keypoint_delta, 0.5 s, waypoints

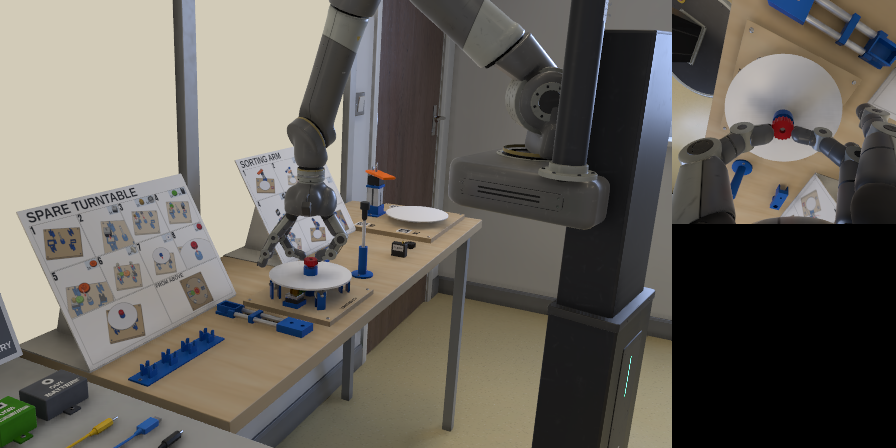R -44 458 1369, 1 100 0, -99 1 11, 21, tips 0 -25 159, 30 101 173, 0 19 160, -30 101 173. Base. Camera 1356, 1 27 96, 100 -3 0

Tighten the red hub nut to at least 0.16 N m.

R502501504469500478531500518t500516491i500495503m500476485r500495503 B500500501
